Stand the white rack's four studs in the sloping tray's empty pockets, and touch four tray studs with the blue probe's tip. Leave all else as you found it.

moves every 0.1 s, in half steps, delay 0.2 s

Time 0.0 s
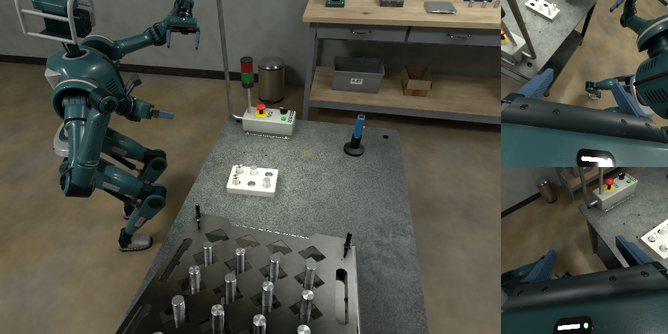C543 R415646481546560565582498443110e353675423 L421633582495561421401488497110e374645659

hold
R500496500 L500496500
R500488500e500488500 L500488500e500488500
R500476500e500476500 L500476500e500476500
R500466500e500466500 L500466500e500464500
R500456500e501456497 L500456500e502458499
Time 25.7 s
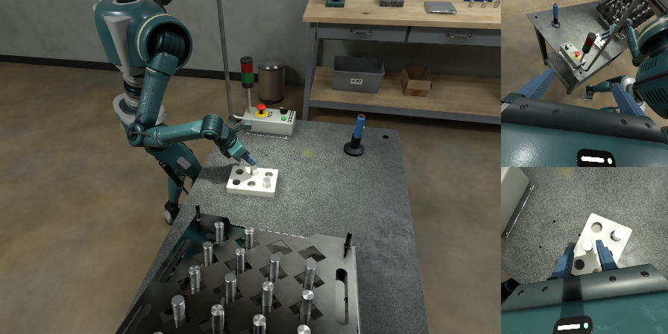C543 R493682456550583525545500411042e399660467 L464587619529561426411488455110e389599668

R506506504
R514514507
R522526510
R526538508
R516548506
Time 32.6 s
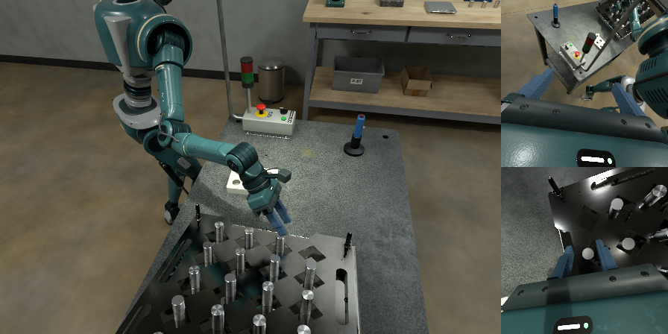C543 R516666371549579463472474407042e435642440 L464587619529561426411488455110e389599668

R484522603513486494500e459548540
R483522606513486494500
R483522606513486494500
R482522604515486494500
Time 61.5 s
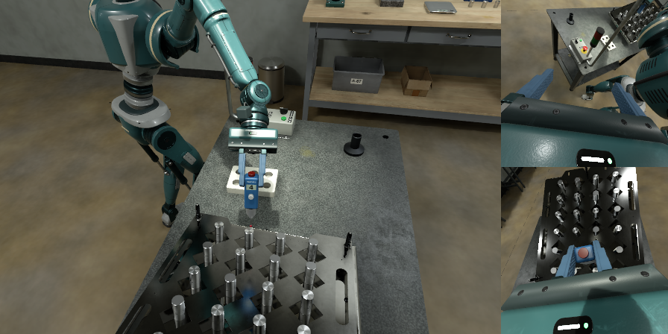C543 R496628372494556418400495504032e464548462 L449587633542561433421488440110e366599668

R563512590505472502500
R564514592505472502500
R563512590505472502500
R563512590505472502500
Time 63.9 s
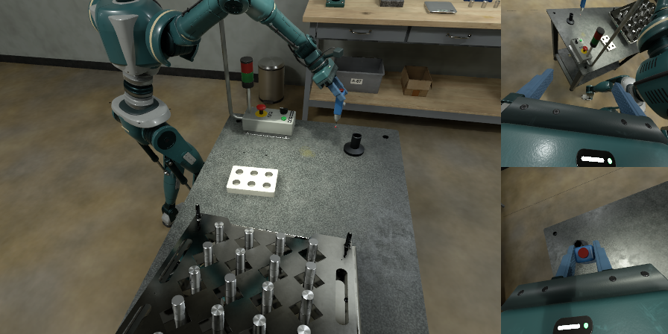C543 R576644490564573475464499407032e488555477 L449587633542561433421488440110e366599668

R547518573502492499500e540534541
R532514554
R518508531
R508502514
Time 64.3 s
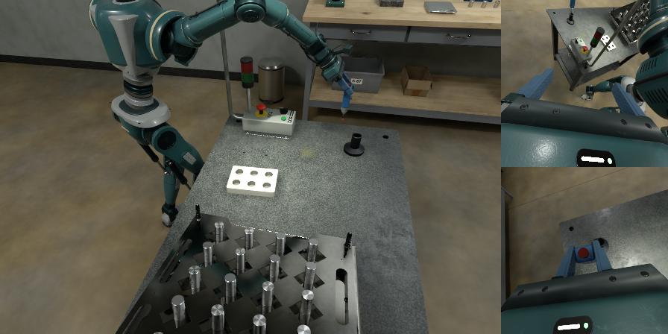C543 R587648506565574480471500404032e497564485 L449587633542561433421488440110e366599668

R503500507
hold
hold
R500500500
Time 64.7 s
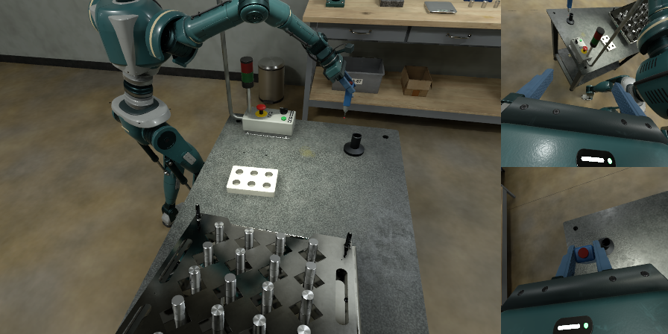C543 R588649509565573481471501404032e500565488 L449587633542561433421488440110e366599668

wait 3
R504500489
R509500476
R517500458
R524500444
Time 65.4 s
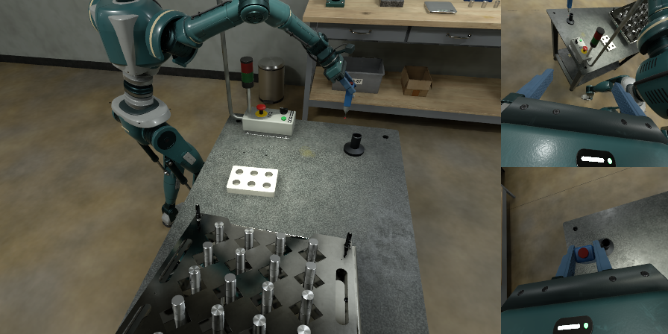C543 R589649508565573481471501404032e500566488 L449587633542561433421488440110e366599668

R528502433
R526504434
R521516447
R515528465500500500500
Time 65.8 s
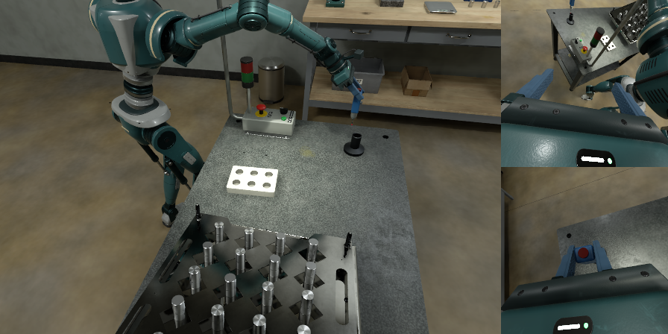C543 R594650496565573481471501404032e499569483 L449587633542561433421488440110e366599668

R508544483
R503552497
R498552501
R498546501
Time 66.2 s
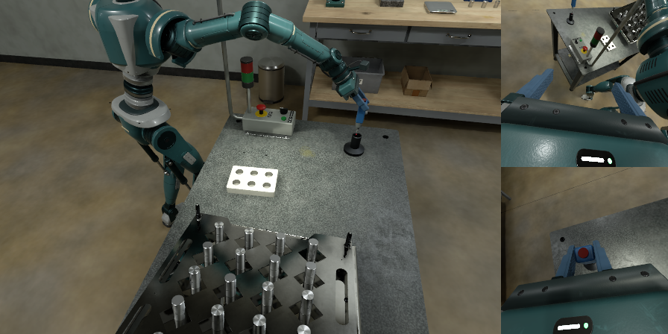C543 R597659490565574481471501404032e501576482 L449587633542561433421488440110e366599668

R498542501
R501538502
R501532502
R496526502501500502520
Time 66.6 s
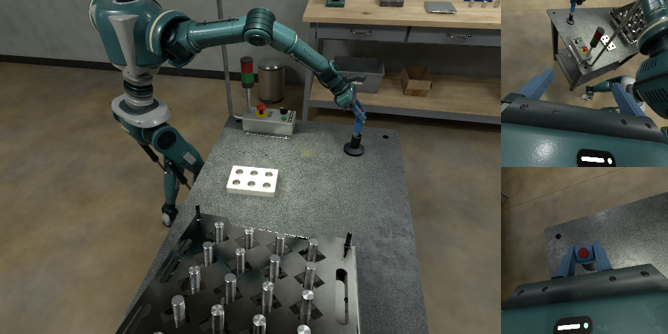C543 R597667490566573481471501404032e503580483 L449587633542561433421488440110e366599668

R496512502
hold
hold
hold
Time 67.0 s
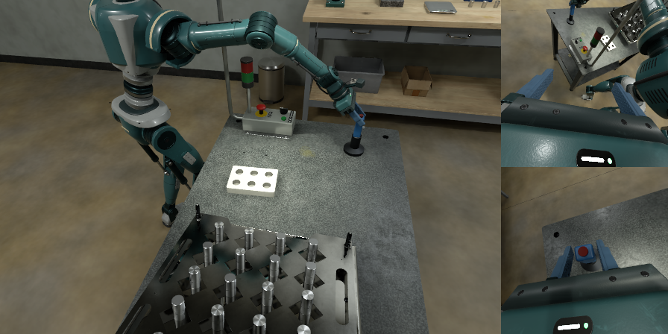C543 R597671490565573481471501404048e505583485 L449587633542561433421488440110e366599668

hold
R496490500
R488476503500500500528e492478491
R477454508
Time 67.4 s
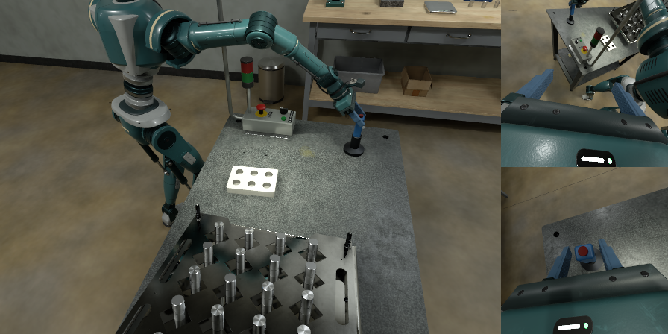C543 R596671490565574481471501404052e505583485 L449587633542561433421488440110e366599668

R467436510
R454426514e463436470
R444422516e459424481
R442426517e457422491
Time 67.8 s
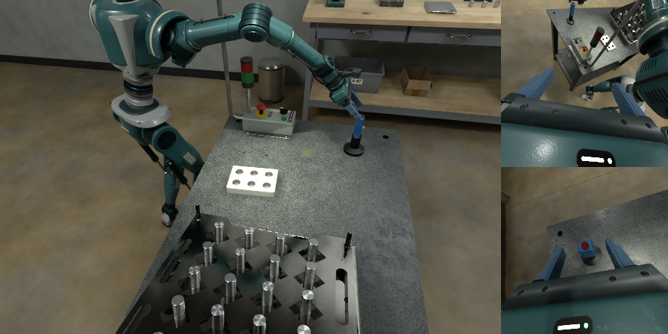C543 R591660492565573481471501404079e501576480 L449587633542561433421488440110e366599668

R447436514
R460456509
R476474504
R488488503
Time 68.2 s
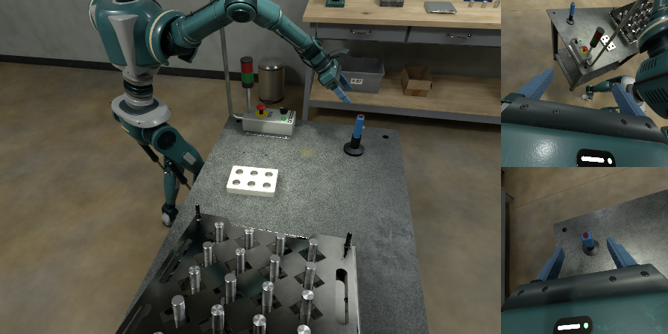C543 R579645495565573481471501404080e490559477 L448587633542561433421488440110e366599668

hold
hold
hold
hold
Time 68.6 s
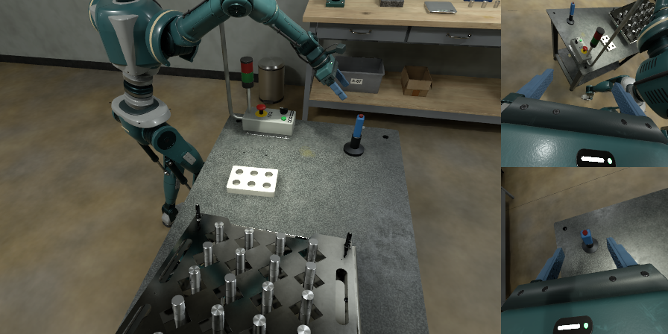C543 R577643496565574481471501404080e489557477 L449587633542561433421488440110e366599668

hold
hold
hold
hold
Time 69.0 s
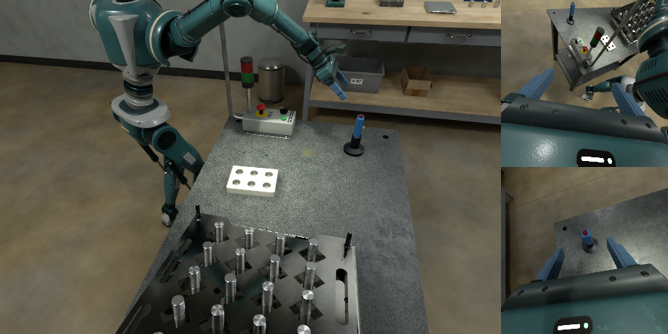C543 R577643496565574481471501404080e489557477 L449587633542561433421488440110e366599668

hold
hold
hold
hold
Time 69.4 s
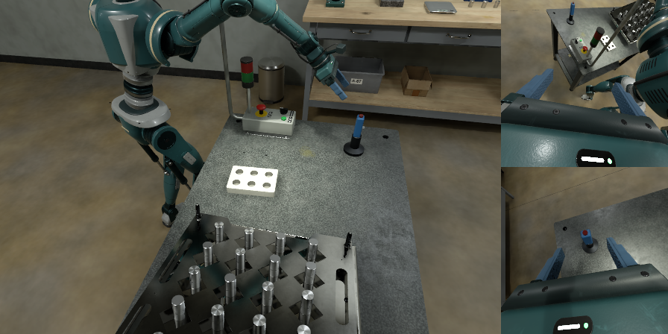C543 R577643496565574481471501404080e489557477 L449587633542561433421488440110e366599668

done
